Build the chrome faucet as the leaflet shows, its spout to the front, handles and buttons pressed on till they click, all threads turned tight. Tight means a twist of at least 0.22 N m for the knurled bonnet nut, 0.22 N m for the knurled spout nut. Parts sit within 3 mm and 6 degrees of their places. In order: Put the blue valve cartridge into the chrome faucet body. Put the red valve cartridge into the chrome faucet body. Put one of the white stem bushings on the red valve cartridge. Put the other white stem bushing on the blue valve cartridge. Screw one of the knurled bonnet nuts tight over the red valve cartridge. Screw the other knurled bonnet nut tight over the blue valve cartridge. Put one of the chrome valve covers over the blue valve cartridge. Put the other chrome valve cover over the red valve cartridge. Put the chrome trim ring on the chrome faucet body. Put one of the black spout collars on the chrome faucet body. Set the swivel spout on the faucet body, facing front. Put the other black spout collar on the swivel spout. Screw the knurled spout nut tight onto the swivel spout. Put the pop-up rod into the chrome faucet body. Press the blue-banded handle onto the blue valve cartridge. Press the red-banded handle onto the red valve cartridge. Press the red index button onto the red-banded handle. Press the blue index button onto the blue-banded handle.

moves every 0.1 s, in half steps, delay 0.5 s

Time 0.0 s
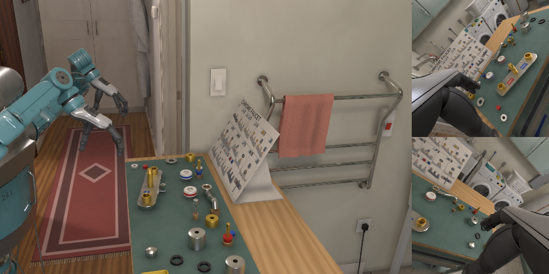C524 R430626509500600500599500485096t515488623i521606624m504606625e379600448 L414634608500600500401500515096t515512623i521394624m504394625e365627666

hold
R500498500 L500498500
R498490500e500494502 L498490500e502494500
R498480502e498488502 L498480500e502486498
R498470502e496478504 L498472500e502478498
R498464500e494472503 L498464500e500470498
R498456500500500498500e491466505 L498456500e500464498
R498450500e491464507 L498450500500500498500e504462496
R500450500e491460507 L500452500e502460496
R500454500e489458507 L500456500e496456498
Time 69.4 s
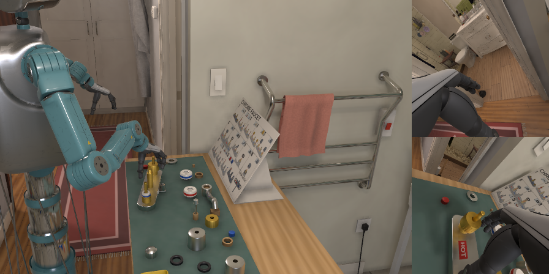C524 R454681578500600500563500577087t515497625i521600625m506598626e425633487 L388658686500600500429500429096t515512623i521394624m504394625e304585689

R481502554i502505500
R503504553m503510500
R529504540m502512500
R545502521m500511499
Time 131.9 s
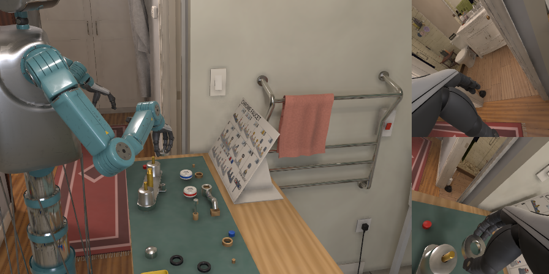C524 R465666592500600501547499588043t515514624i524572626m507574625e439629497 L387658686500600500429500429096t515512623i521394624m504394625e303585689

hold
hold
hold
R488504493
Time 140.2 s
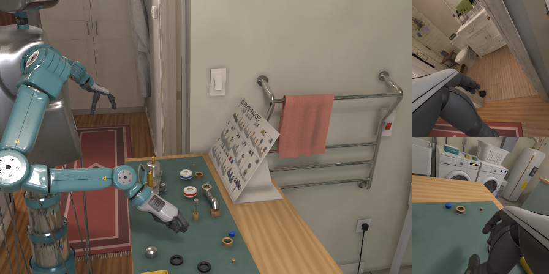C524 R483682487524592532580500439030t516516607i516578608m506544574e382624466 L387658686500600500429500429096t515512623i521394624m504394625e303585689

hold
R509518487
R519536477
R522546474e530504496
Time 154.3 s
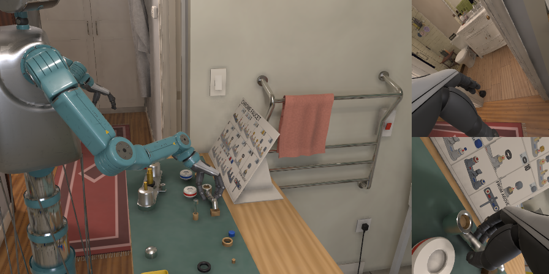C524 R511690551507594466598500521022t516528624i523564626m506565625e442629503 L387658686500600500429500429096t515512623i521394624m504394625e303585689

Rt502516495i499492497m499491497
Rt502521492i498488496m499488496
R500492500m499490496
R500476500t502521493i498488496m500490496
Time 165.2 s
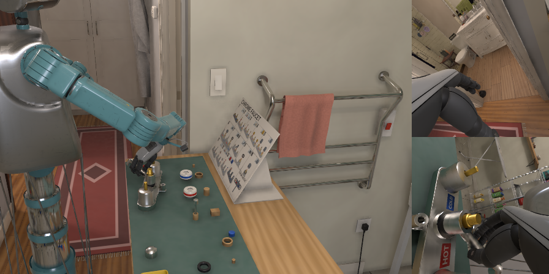C524 R446680578467591527432497427016t516530625i524562626m507562625e458614523 L387658686500600500429500429096t515512623i521394624m504394625e303585689

R500452500500502500500
R497448503498512499500e514478482
R493460506495522497500
R494472510495530495500
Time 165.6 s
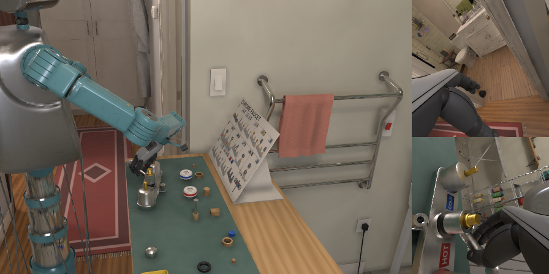C524 R446680578467591527432497427025t516527625i524567626m507566625e458614523 L387658686500600500429500429096t515512623i521394624m504394625e303585689

R492484510495534495500
R493488512493536496500
R493490512493536496500
R493492512493536496500
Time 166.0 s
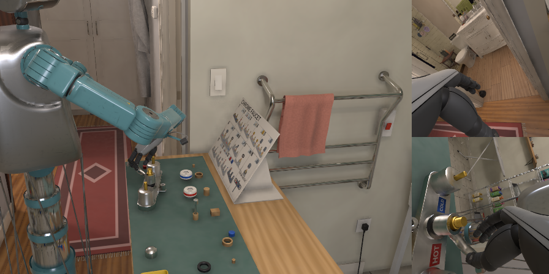C524 R446671579470591528428497431030t515524625i524570626m507569625e461610519 L387658686500600500429500429096t515512623i521394624m504394625e303585689

R491494513493536496500
R493496512491538498500
R493496512491538498500
R493498512491536498500
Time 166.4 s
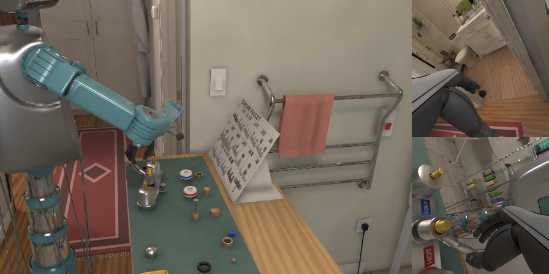C524 R445668581481594529413497451030t515524625i524570626m507569625e461610515 L387658686500600500429500429096t515512623i521394624m504394625e304585689

R493498512491536498500
R493498512491536498500
R493500512491536498500
R493500514492536500500e502498491
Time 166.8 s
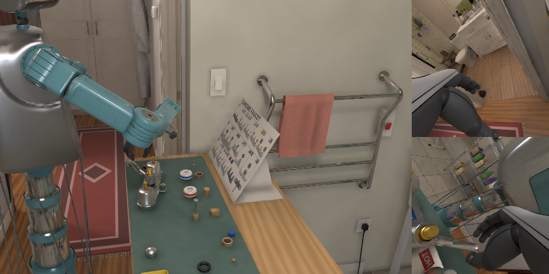C524 R444666583491596527403497476030t515524625i524570626m507569625e460611511 L387658686500600500429500429096t515512623i521394624m504394625e304585689

R495500514492536502500
R495498514492536502500
R495498512490536503500
R493500512490536503500
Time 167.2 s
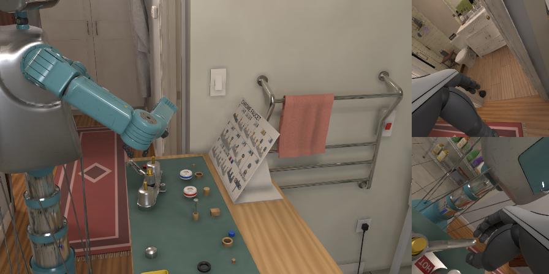C524 R443666586499597522400499502030t515524625i524570626m507569625e459611509 L387658686500600500429500429096t515512623i521394624m504394625e304585689

R495502512492536502500
R495502514492538502500
R495502514493538504500
R493506514493536506500
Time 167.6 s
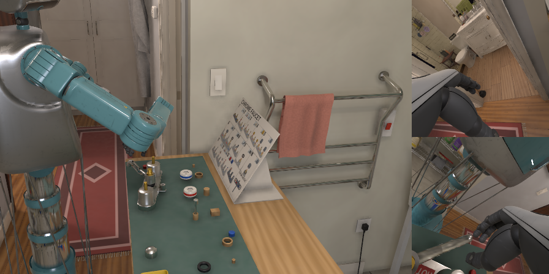C524 R442666589503599516404499528030t515524625i524570626m507569625e459611508 L387658686500600500429500429096t515512623i521394624m504394625e303585689

R495510514493536506500
R495516514493536506500
R495522514493534506500
R496528509495526505500
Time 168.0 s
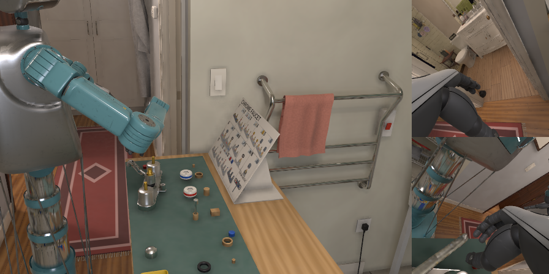C524 R441666591505600508415500553030t515524625i524570626m507569625e458612507 L387658686500600500429500429096t515512623i521394624m504394625e303585689

R497530503
R487522491498492501500
R475510482500476500500
R469500477500464500500
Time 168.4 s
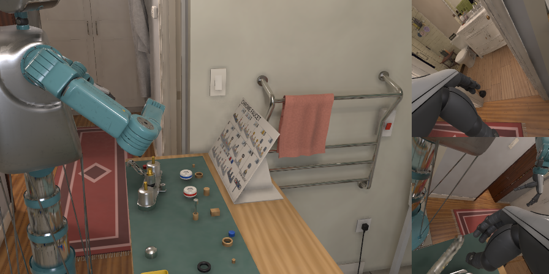C524 R440669594502600502432500573030t515524625i524570626m507569625e457615506 L387658686500600500429500429096t515512623i521394624m504394625e303585689

R470500471500460500500
R473500468500460500500
R474500465500462500500
R476500465500462500500
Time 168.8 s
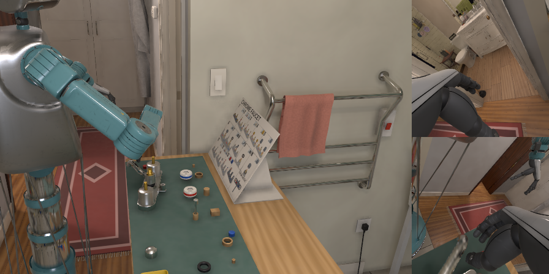C524 R438674593500600500434500575030t515524625i524570626m507569625e455616506 L387658686500600500429500429096t515512623i521394624m504394625e303585689

R478500464498460501500
R482500461498460501500
R486500462500462500500e506488500
R489500464500466500500
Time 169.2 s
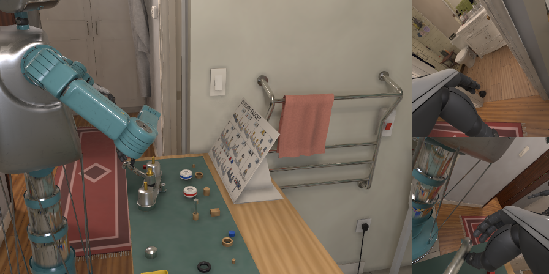C524 R431674587500600500416500555030t515524625i524570626m507569625e456616506 L387658686500600500429500429096t515512623i521394624m504394625e303585689

R491500467498468501500
R492500469498470501500
R495500472500472500500
R497500482500482500500
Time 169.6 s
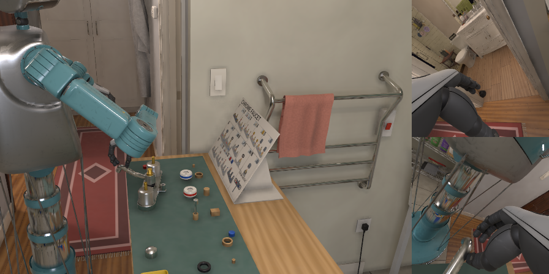C524 R427674579500600500404500529031t515524625i524570626m507569625e457614506 L387658686500600500429500429096t515512623i521394624m504394625e303585689

R500500492
hold
Rt501501500
hold
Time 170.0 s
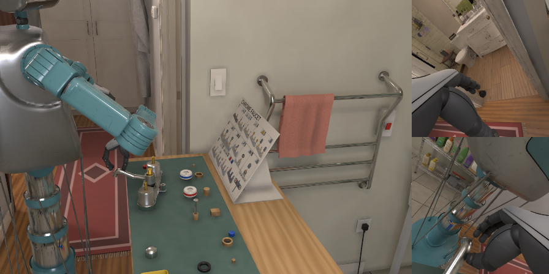C524 R425674572500600500400500506031t515524625i524570626m507569625e457613506 L387658686500600500429500429096t515512623i521394624m504394625e304585689

R499500504
R499500511
R499492511
R500474506
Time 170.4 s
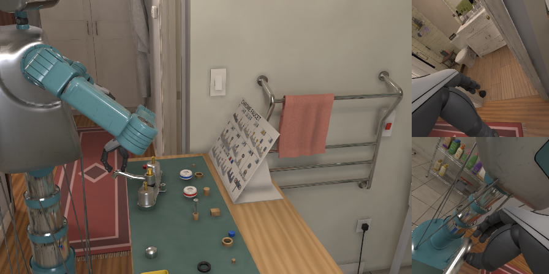C524 R425674571500600500400500501030t515524625i524570626m507569625e458613506 L387658686500600500429500429096t515512623i521394624m504394625e304585689

R505458495
R513452480
R519458470
R519470468
R514484476
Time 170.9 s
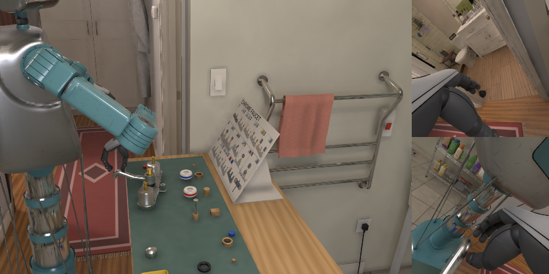C524 R425673572500600500400500501030t515525625i524570626m507569625e458612507 L387658686500600500429500429096t515512623i521394624m504394625e304585689

hold
hold
hold
R500500500t500499500i500501500m499499499
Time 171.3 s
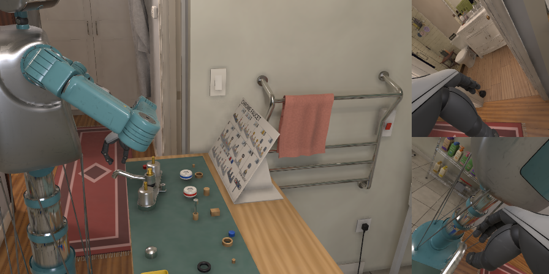C524 R428664568500600500400500501030t515525625i524570626m507569625e460608501 L387658686500600500429500429096t515512623i521394624m504394625e304585689

Rt499491501i498510501m499491494
Rt500478501i497522501m498478478
Rt500472500i494530499m499477462
Rt501472497i495525497m501486462
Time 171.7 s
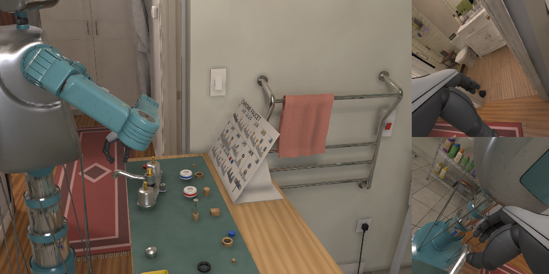C524 R429662566500600500400500501030t515525625i524570626m507569625e460607500 L387658686500600500429500429096t515512623i521394624m504394625e303585689

Rt500482497i494514496m501497475
Rm500499490
Rm501499494
hold
Re496508499
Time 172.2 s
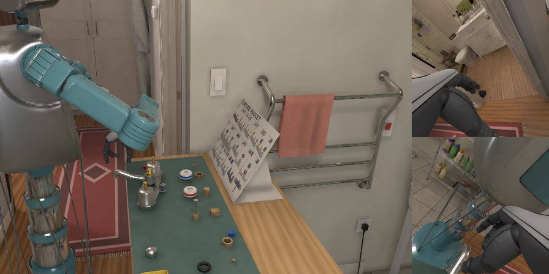C524 R429662566500600500400500501055t515501626i520597627m506545594e460607500 L387658686500600500429500429096t515512623i521394624m504394625e304585689

Rm500500499e483528496
Re470544497
Re465552499
Re461552502
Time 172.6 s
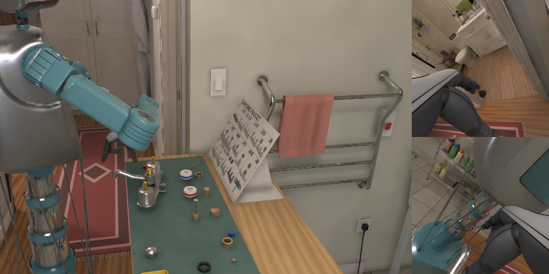C524 R429662566500600500400500501070t515488623i515601625m506544576e460607500 L387658686500600500429500429096t515512623i521394624m504394625e304585689

Re458552505
Re455552510
Re452552513
Re451550517
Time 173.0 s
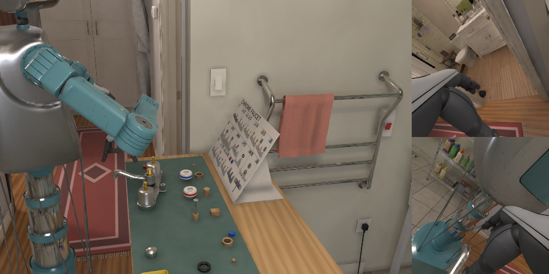C524 R429662566500600500400500501070t515488623i515601625m506544575e455614499 L387658686500600500429500429096t515512623i521394624m504394625e303585689

Re466534513
hold
hold
hold
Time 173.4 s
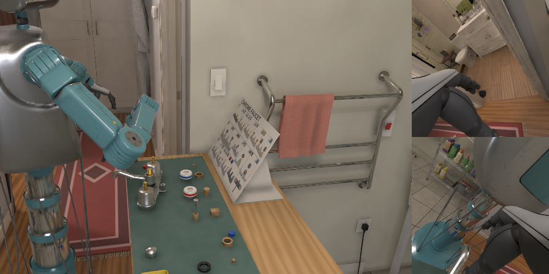C524 R429662566500600500400500501070t515488623i515601625m506544575e445625501 L387658686500600500429500429096t515512623i521394624m504394625e303585689

R506500492498510501500t500505501i500495500e506490482
R514500482498520501500t500511501i500490500
R523500469496530501500t500513501i500491500
R526502464496536501500t500512499i500495498
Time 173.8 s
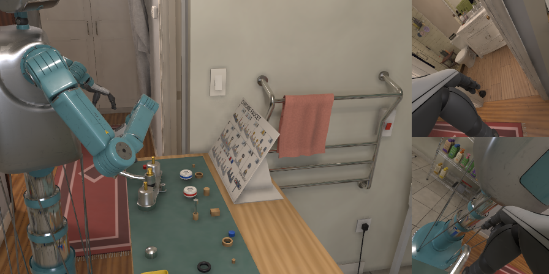C524 R429662566500600500400500501070t515488623i515601625m506544575e441630503 L387658686500600500429500429096t515512623i521394624m504394625e303585689

R527502462496538501500t500511493i500493490
R527500462496538501500t500512485i500489483
R529500461494538502500t501510484i501491484
R530502463494538502500t500506497i500498499m500500499
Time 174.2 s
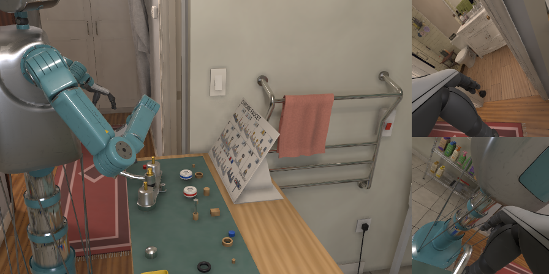C524 R431662563500600499401500510057t515496624i515592627m506544575e441627497 L387658686500600500429500429096t515512623i521394624m504394625e303585689

R529502461497538503500t500501497i500500498
R529502461497540503500t499502499i500497498
R529504461497540503500t500507496i501491495m500500497
R529504461495538503500t501512497i502488496
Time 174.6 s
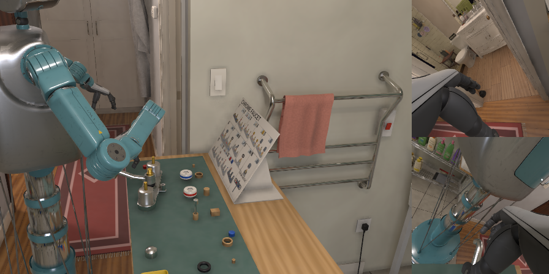C524 R437663555498600496407500537035t515512614i515580613m506544575e439623485 L387658686500600500429500429096t515512623i521394624m504394625e303585689

R527504462495538503500t501500498i500501499m500500501
R529504461497538503500t500495499i499507500
R529504461497538503500
R529504461497538503500e473480468
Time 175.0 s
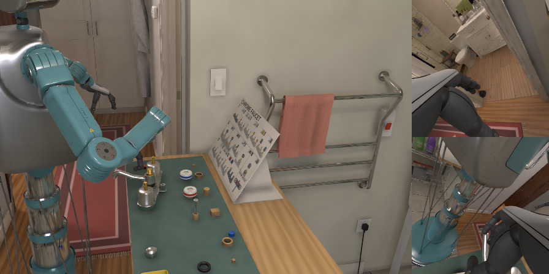C524 R443663547495600494421500562029t515516610i516577609m506544574e436617474 L387658686500600500429500429096t515512623i521394624m504394625e303585689

R529506460497538505500
R529506460499538504500
R529506461499538504500
R527506462497538505500
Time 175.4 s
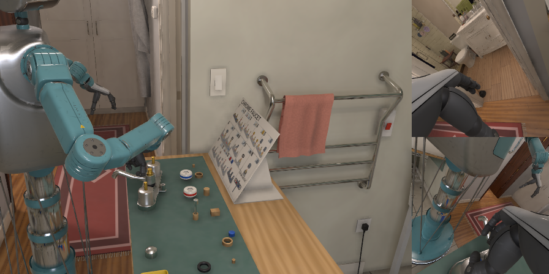C524 R449664539490599493441500581026t516518607i516576608m506544574e432611465 L387658686500600500429500429096t515512623i521394624m504394625e303585689

R527508462497538505500
R529508461499540504500
R529508460499540504500
R529506460499538504500
